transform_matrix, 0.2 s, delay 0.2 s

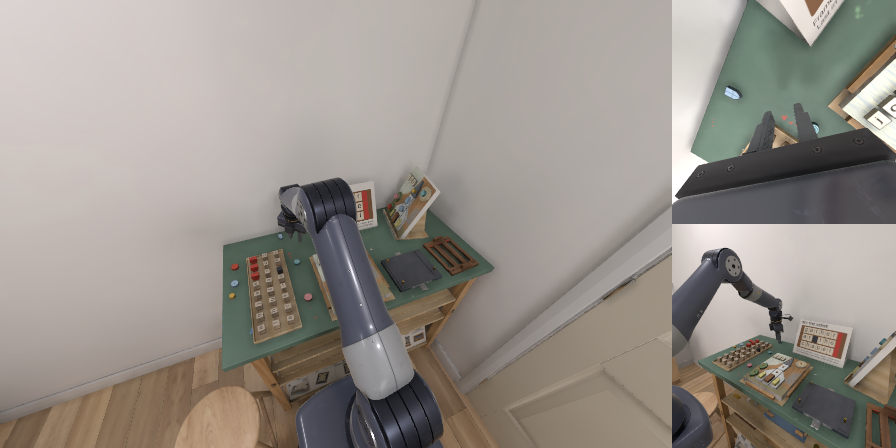R 682 50 74, 17 2 -99, -62 -78 -12, 30. Base. Camera 21 124 702, 71 -27 -65, -35 -94 0
matrix: 0.767 -0.619 0.170 0.682 -0.630 -0.776 0.020 0.050 0.120 -0.123 -0.985 0.074; gripper: 0.030
base: 0.000 0.000 0.000

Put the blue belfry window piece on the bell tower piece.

matrix: 0.913 -0.359 0.194 0.718 -0.370 -0.929 0.025 0.070 0.171 -0.095 -0.981 0.075
